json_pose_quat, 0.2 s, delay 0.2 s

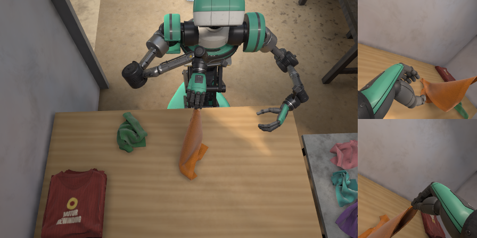R 469 -93 1180, 54 -8 -84, 83 -11 54, 0, tips 14 45 125, 23 48 125, 5 51 128, -13 47 121, -28 49 109. L 491 205 1065, -2 -94 -35, -100 2 0, 47, tips 15 -16 125, 21 -78 126, 4 -78 125, -13 -79 122, -27 -80 110. Base. Camera 963 -194 2176, -40 1 -92, 2 100 0
{"right": {"position": [0.469, -0.093, 1.180], "rotation": [0.214, 0.724, 0.630, 0.184], "gripper": 0.000, "thumb": [0.014, 0.045, 0.125], "index": [0.023, 0.048, 0.125], "middle": [0.005, 0.051, 0.128], "ring": [-0.013, 0.047, 0.121], "little": [-0.028, 0.049, 0.109]}, "left": {"position": [0.491, 0.205, 1.065], "rotation": [0.408, 0.573, -0.588, 0.400], "gripper": 0.047, "thumb": [0.015, -0.016, 0.125], "index": [0.021, -0.078, 0.126], "middle": [0.004, -0.078, 0.125], "ring": [-0.013, -0.079, 0.122], "little": [-0.027, -0.080, 0.110]}, "base": [0.000, 0.000, 0.000]}

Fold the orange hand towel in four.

{"right": {"position": [0.457, -0.094, 1.175], "rotation": [0.213, 0.723, 0.631, 0.181], "thumb": [0.017, 0.069, 0.115], "index": [0.019, 0.035, 0.119], "middle": [0.005, 0.040, 0.122]}}
